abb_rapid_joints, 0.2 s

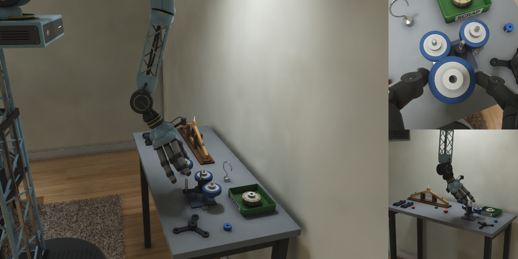R joints 2 77 -12 118 -4 -47 107, 610 -162 148, 51 -17 -84, -27 -96 3, 65, tips 0 -47 176, 30 95 176, 0 41 178, -30 95 176. Torso joints 888. Camera 448 -1281 743, 17 91 -38, 98 -18 1
MoveAbsJ [2.1,77.3,-12.3,118.3,-4.1,-47.0,107.3], vmax, fine, tool0;
g_MoveTo 65.1;
Set_thumb [0.0,-47.1,175.5];
Set_index [30.3,94.7,176.2];
Set_middle [0.0,41.4,177.8];
Set_ring [-30.3,94.8,176.0];
Set_torso [887.6];

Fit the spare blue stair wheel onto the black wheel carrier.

MoveAbsJ [5.2,78.2,-13.3,116.0,-7.3,-46.2,107.8], vmax, fine, tool0;
g_MoveTo 49.9;
Set_thumb [0.0,-31.2,173.4];
Set_index [30.3,94.5,176.3];
Set_middle [0.0,18.3,172.8];
Set_ring [-30.3,94.7,176.1];
